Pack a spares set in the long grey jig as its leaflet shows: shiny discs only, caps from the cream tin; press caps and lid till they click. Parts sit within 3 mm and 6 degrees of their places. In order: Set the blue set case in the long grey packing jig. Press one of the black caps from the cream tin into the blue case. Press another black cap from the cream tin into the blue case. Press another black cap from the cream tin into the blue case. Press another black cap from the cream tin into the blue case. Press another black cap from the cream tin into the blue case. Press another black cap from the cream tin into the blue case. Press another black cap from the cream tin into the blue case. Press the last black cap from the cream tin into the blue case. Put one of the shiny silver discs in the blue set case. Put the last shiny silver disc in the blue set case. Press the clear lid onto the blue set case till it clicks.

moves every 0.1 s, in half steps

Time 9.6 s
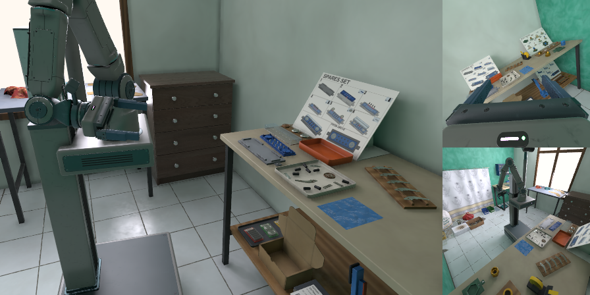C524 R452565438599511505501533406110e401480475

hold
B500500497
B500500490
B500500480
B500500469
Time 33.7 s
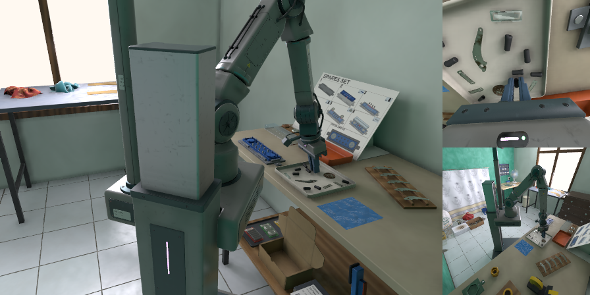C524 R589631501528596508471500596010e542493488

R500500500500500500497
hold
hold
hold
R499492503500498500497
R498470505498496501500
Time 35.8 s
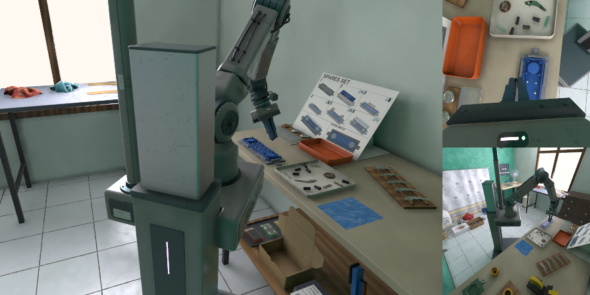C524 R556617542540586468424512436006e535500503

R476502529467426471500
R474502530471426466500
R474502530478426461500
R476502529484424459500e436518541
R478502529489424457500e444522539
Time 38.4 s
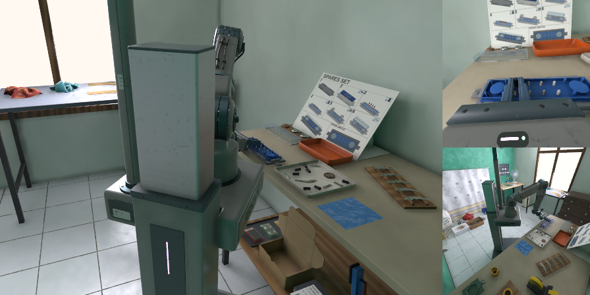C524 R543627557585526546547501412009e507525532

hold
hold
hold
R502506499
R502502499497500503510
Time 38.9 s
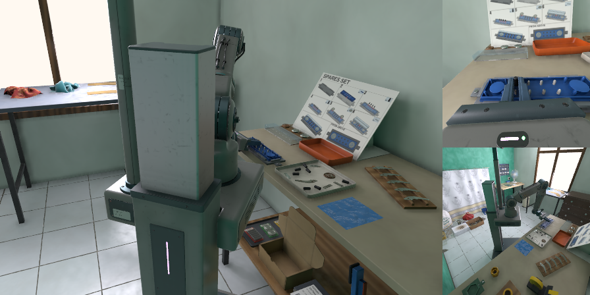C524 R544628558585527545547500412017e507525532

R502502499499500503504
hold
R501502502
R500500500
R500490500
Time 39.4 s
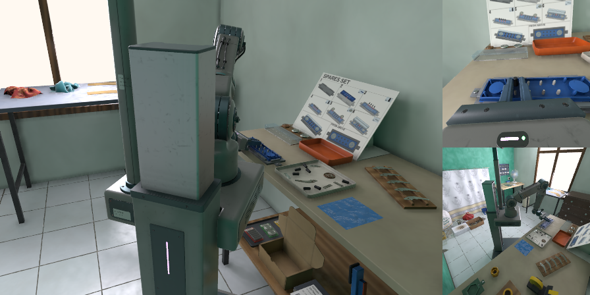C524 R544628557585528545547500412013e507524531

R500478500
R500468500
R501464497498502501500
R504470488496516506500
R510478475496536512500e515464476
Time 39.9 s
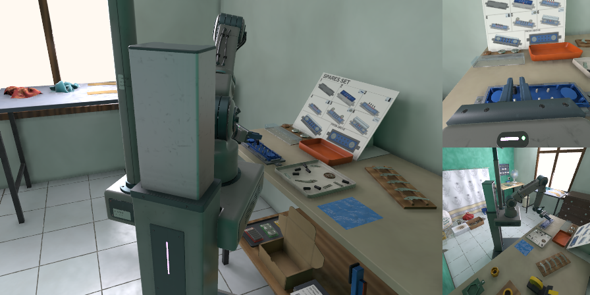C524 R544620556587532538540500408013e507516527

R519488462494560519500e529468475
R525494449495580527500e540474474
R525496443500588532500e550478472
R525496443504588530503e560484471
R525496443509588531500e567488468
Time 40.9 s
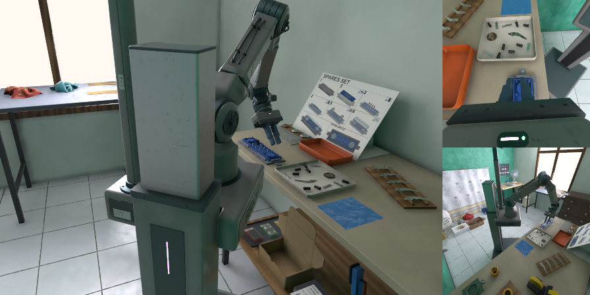C524 R558617526526576441408500461016e537505507

R526498440529588509500
R525498443531588504500
R525500443531588498500e539466412
R525500443530586494500
R525502443528586490500
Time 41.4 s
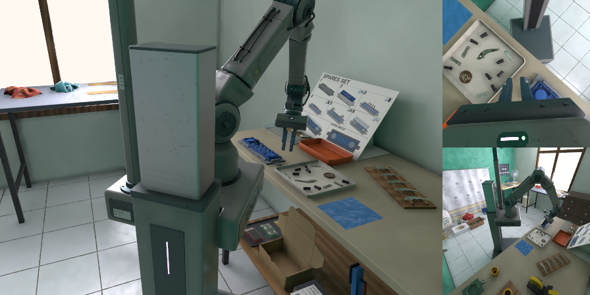C524 R564617510484592463409501541016e549496485

R525502445527586486500
R525504445523586481500
R527504442520588478500
R525504443514588474500
R527506442511586471500
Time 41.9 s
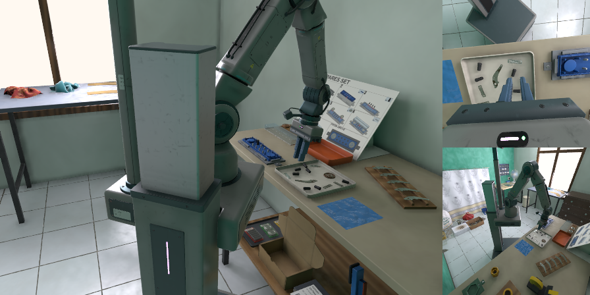C524 R571618495488599495468501595016e545486468

R525508443507586470500
R525508443502586470500
R525506445496586470500
R525506445490586472500
R525508443486584473500
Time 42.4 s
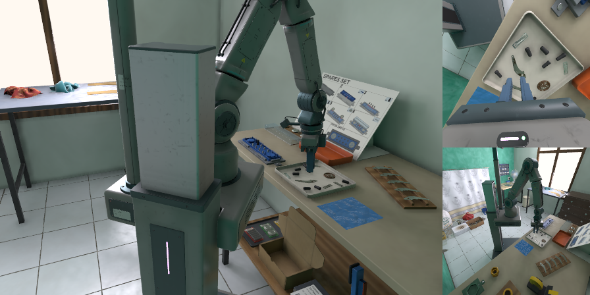C524 R578620479513599493548500588016e535482473

R524510447483580476500
R518516460485560482500
R512526475488538489500
R506522487492518496500
hold
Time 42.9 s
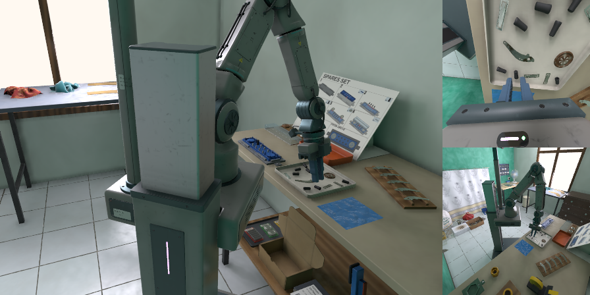C524 R582625472518596477579500561016e532489491

hold
hold
hold
hold
R499514503500502500500
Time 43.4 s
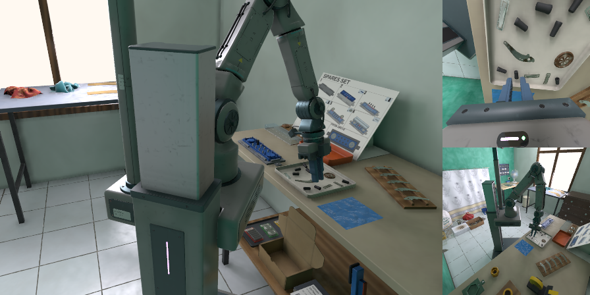C524 R581625472518596477579500562016e532489492

R499528503
R499532503
R498526501
R500514500
R500504500500500500496
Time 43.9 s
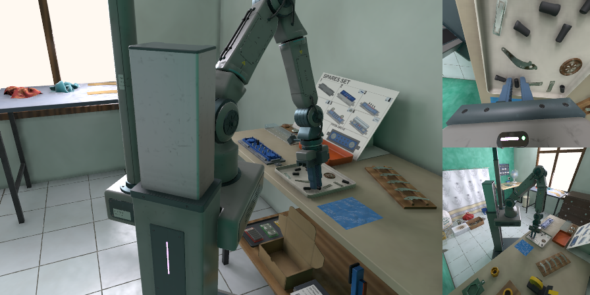C524 R581631472518596477579500561016e537494495

hold
R500500500
R500500500500500500497
hold
R500500500500500500497
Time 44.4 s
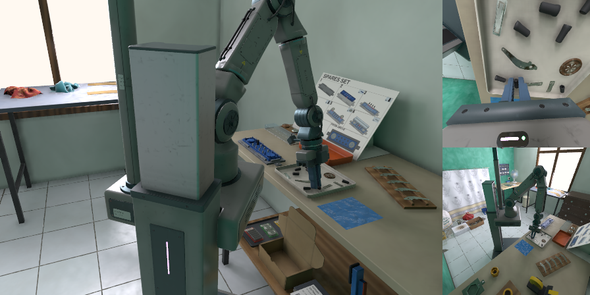C524 R581631472518596477579500561009e537494495

hold
hold
R500496500
R499478503500496500500
R497460510501484504500
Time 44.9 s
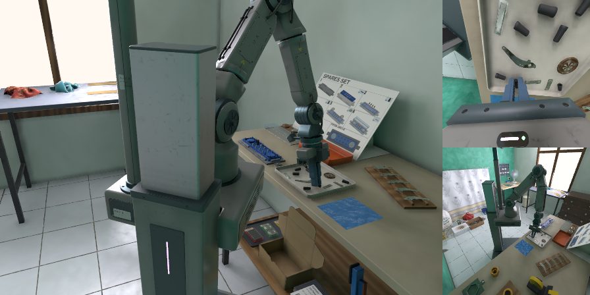C524 R581628473518596477578500563007e535493494

R488462527503456509500
R481476543505430515500
R476484553503416520500
R477486555501414521500
R477486555498414520500e515486450
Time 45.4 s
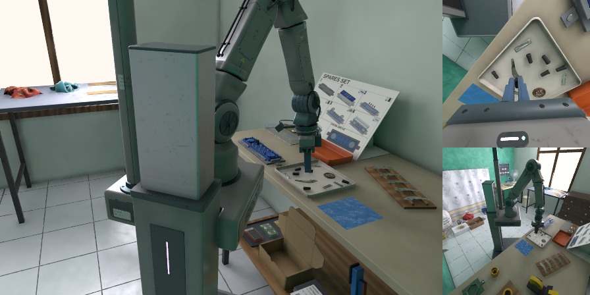C524 R576622485513599490519507598007e533484481

R476488553494416519500
R478488552491416518500
R477488555489416518500
R476488553485416518500
R476490553482418517500
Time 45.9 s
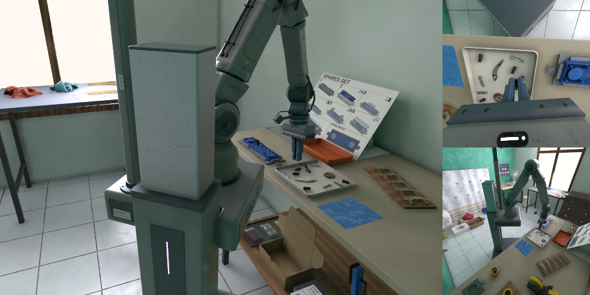C524 R569619499505599486442514580007e536484476

R476492553482418515500
R478492552479420514500
R477494550477420512500
R476496553474420509500
R475496551470422506500e497524547
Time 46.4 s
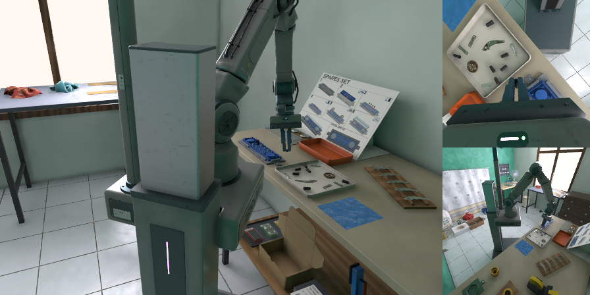C524 R563617514511594469402516514007e536488485

R478496552469424502500
R479498550468424498500
R477498550466422495500
R477500550466424488500
R479500550467424484500
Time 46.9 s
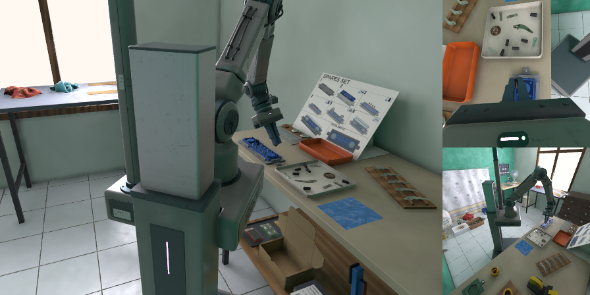C524 R557616527542581459420513441007e530495501

R478502548468424479500
R478502548470426474500
R478502548474426469500e442528552
R480502547479424465500e440528546
R480502547485422463500e437530543
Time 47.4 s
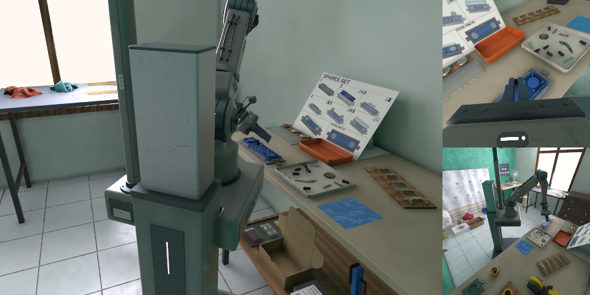C524 R551617541583555488481506402007e515502515

R480502547489422462500e438534541
R480504545495426461500e447544542
R483510542500430464500
R488520527502452476500
R493528511502478489500
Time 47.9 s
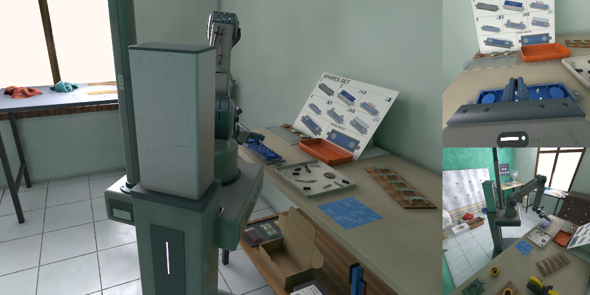C524 R547620551588530537538500408007e502514526

R499520503
R500508500502498499500
hold
hold
hold
R500506500
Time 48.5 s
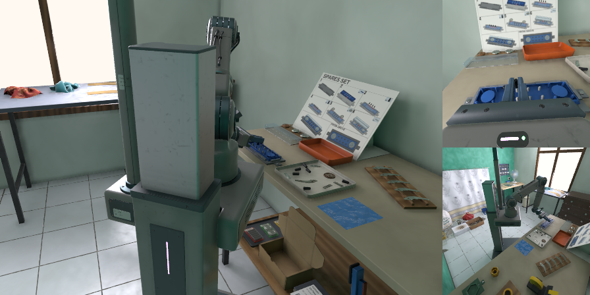C524 R546622551588528538540500408007e501517528

R500514500
R501518502
R501518502
R502518499
R499518498
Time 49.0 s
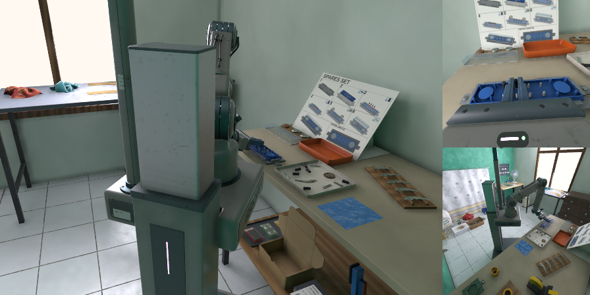C524 R546626552588528538540501408007e501522531

R500516500
R502518499
R502520499
hold
R502514499
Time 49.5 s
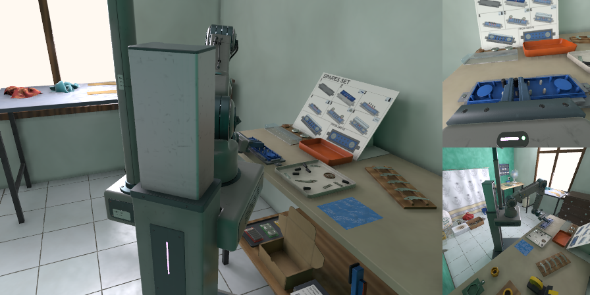C524 R546627551588526539540501408009e501524532

hold
hold
R502508499
R502502499497500503504
R502502499497500503500
R502498499
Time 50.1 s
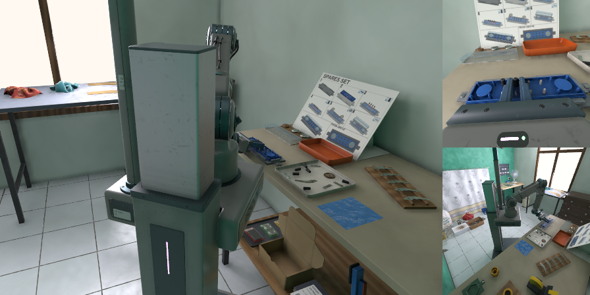C524 R547627551588528538540500408013e501524531

R500488500
R498478501
R500470500
R501468497499502503500
R510472486496512512500
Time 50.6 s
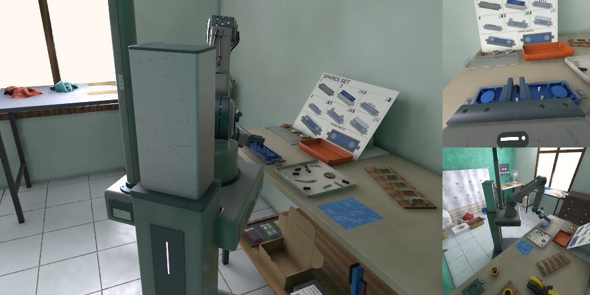C524 R547621551588530537539500408013e501517528

R521478469491528524500
R535484450489546542500
R545488436490558556504
R547490429496564563500e583422404
R547492429503566564500
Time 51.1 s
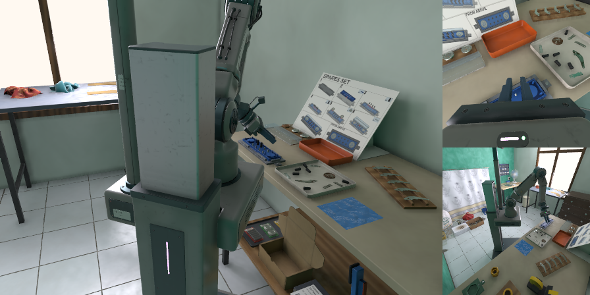C524 R557617535572569494491500400017e516496509

R549496428511566564500
R550500430519566561500
R549504432527566559500
R550506430532566557500e577484399
R551510427541566551500e567490401
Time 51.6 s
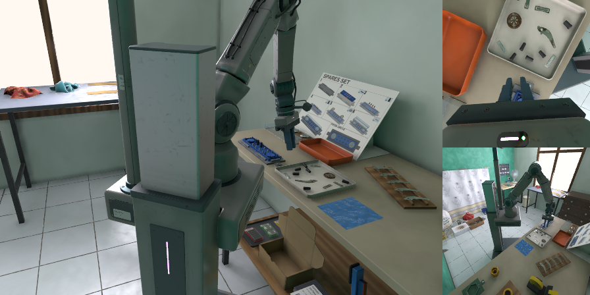C524 R571618516516598486435500424017e537487483

R549512428545564546500e566498397
R548514431547562539500e568506390
R545516436547558530500e568516383
R534522452536544519500e558524399
R519530470525526510500e549530428
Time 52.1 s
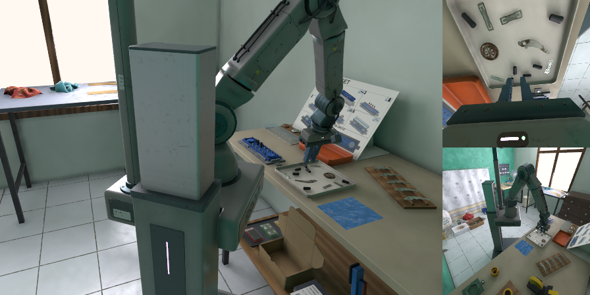C524 R582622501491597524407500464017e554490455

R507524489513512506500
hold
hold
R499500498
hold
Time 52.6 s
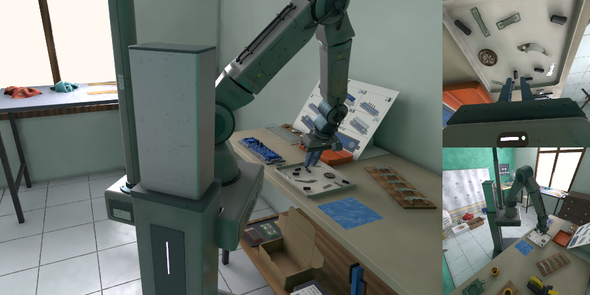C524 R582625500490596528406500467017e558493450

hold
hold
hold
R502512499500502500500
R502522499
R502524499500502500500
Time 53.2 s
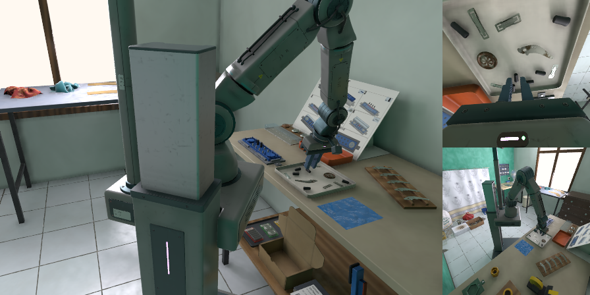C524 R582628500490596528405500468017e560494451

R500520500
R500516500
R500516500
hold
R500502500500500500496
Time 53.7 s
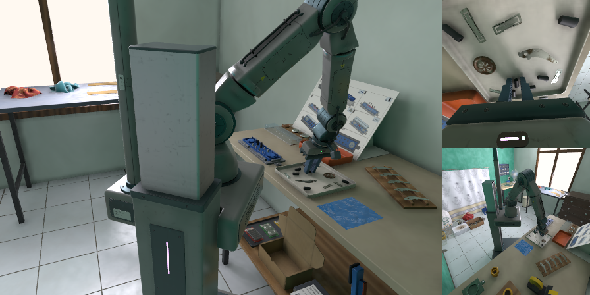C524 R582631500491596528405500469017e563497451

R500500500
R500500500500500500496
hold
R500500500500500500497
hold
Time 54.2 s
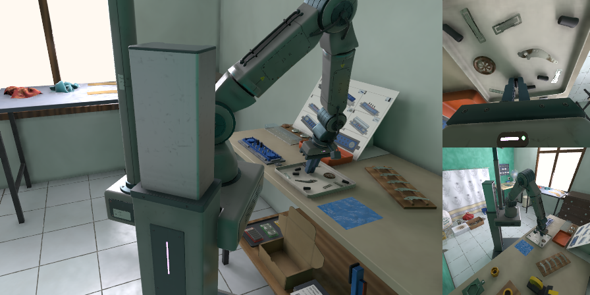C524 R582631500490596528405500469007e563497451

R501496502
R499478503499498498500
R494458506495496498500
R479446526485486494500
R464442548473476490500
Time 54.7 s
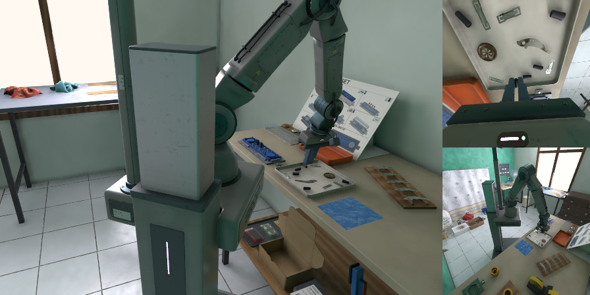C524 R580622503492598520408500462007e555491456

R454442563467468484500
R453442565464464481500e404466590
R454452563462458475500e412480581
R455464560462454471500e417490579
R457478559462448464500
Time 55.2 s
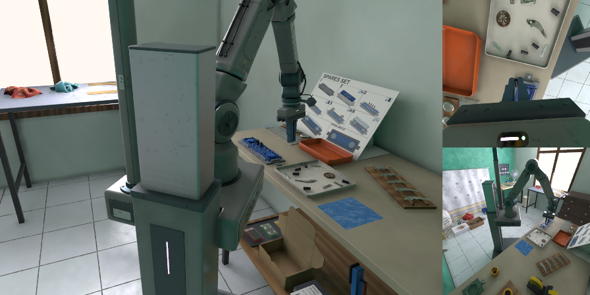C524 R567609520514598487429501430007e530483480

R460490554462442458500
R461502552467440452500
R464510548472438448500
R468516543479436446500
R469520540485436444500e409542574
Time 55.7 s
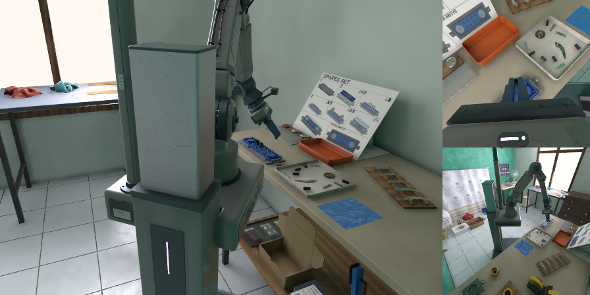C524 R558611534565575486479500402007e508488501

R471524538492438441500e410554576
R471526540499436441500e411570579
R471528538504438446500
R472532535510442450500
R479534526510456463500
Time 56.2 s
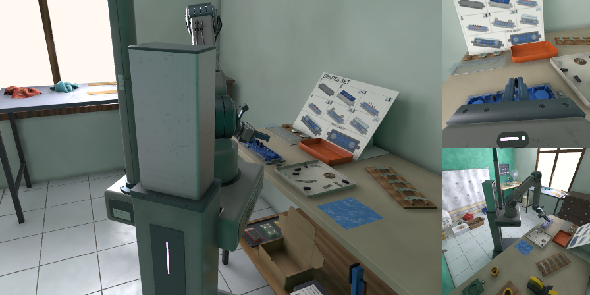C524 R550618544589534532534500406007e485508522

R489536512506476481500
R498526501
R501512497
hold
hold
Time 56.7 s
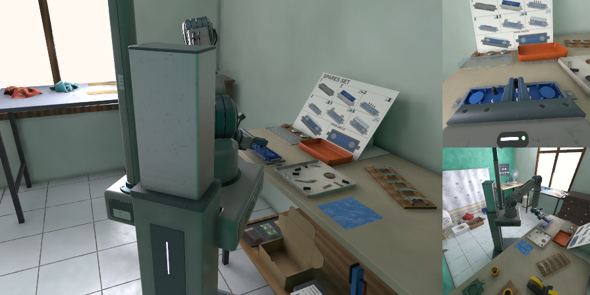C524 R549622545588528538540500408008e482519528

R499500498
hold
hold
R500502500
R500504500
R498508501
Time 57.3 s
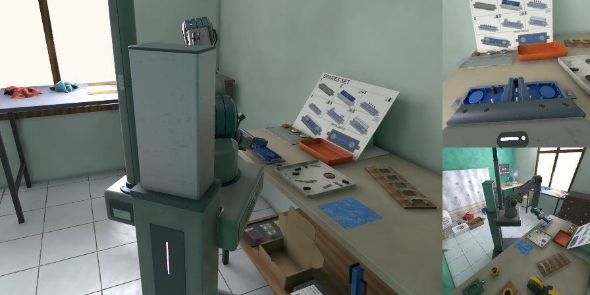C524 R549622545588529538540500408009e481519528

R498514501
R500520500
R502520499
R500518500
R500518500
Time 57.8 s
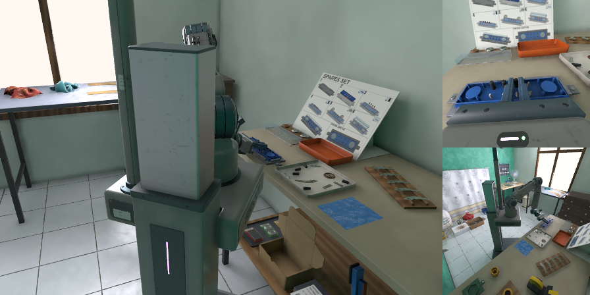C524 R549626545588528538540500408009e481524530

R500522500
R502520499
R502516499497498503506
R502514499
hold
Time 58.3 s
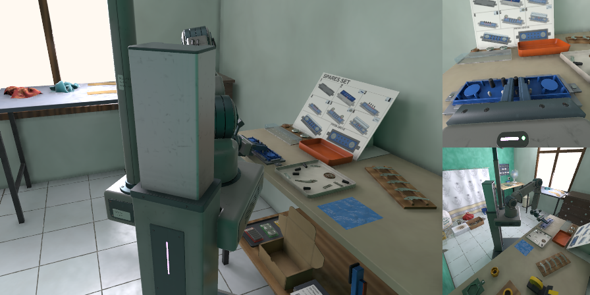C524 R549628545588527539541500409010e481526532

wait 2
R502506499
R502502499497502503510
R502502499499500503504
R502500499499500503500
R500490500
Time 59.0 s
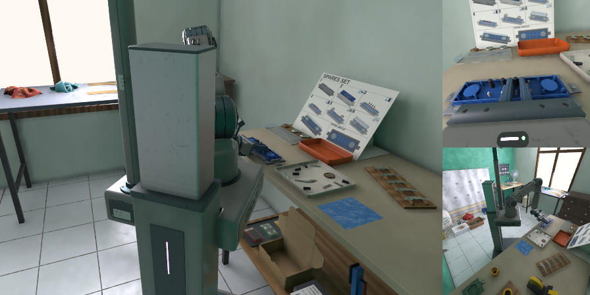C524 R549628545588528539540500408014e481525531

R500478500
R499468498
R501464497501502502500
R506468494497510510500
R516478484492524520500
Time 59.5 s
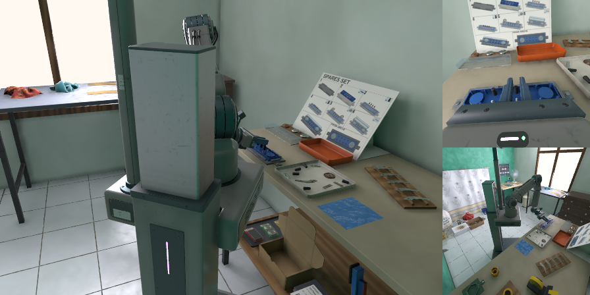C524 R549620544588531535537500407014e483515526

R528486471490540533500
R535490460490554546503
R538492457496560554500
R538492457501562557500
R539494459507562557500
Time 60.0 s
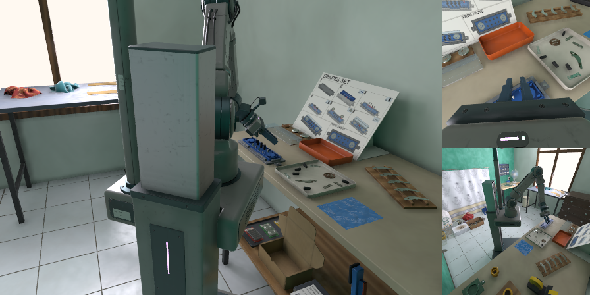C524 R559617534573568492489500401017e501495511

R539496459513560555500
R540500457520560552500
R539504455526562550500
R541506454532562548500
R541508454535562545500
